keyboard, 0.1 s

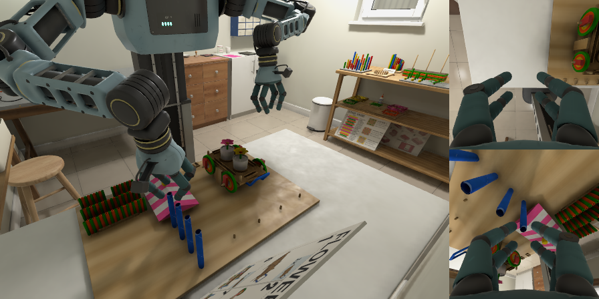R -115 318 379, 5 97 26, -99 0 16, 21, tips 18 -18 131, 19 19 131, -19 19 131, -19 -19 131. L 150 268 738, 10 99 -14, -81 0 -58, 38, tips 19 27 131, 19 -27 131, -19 -27 131, -19 27 131. Base. Camera 429, 0 51 86, 100 0 0

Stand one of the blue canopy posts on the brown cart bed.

R> x6 thumb 0 5 0 index 0 -5 0 middle 0 -6 0 ring 0 5 0
